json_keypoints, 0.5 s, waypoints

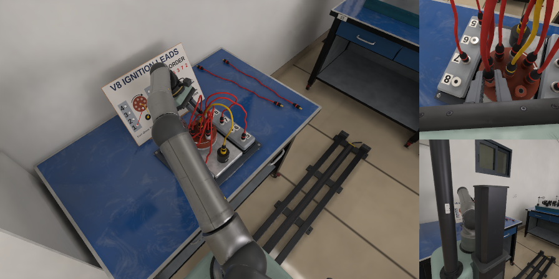R 549 -314 968, -63 -27 -73, -40 92 0, 16. Base. Camera 25 131 1768, 41 -39 -82, -70 -72 0
{"arm": {"points": [624.1, -280.9, 1054.9, 555.7, -330.0, 967.6, 541.5, -297.2, 967.6]}, "base": [0.0, 0.0, 0.000]}

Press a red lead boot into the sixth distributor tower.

{"arm": {"points": [623.1, -280.6, 1044.0, 552.0, -322.7, 956.4, 544.0, -304.4, 956.4]}, "base": [0.0, 0.5, 0.000]}
